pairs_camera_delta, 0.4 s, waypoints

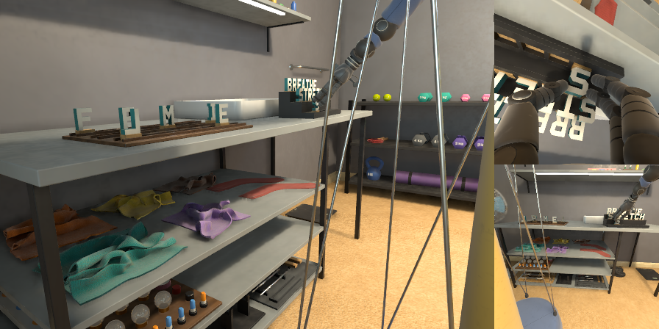R 321 -289 1435, -58 67 46, -28 37 -89, 36, tips 0 -27 176, 15 35 178, -15 28 180. Base. Camera 906, -2 -98 -21

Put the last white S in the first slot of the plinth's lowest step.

position x=+0 y=+3 z=+1 grip=-15 thumb thumb_x=+0 thumb_y=+9 thumb_z=-3 index index_x=+0 index_y=-1 index_z=+0 middle middle_x=+0 middle_y=-13 middle_z=-4 | base forward=+0 left=+0 turn_left=+0.0
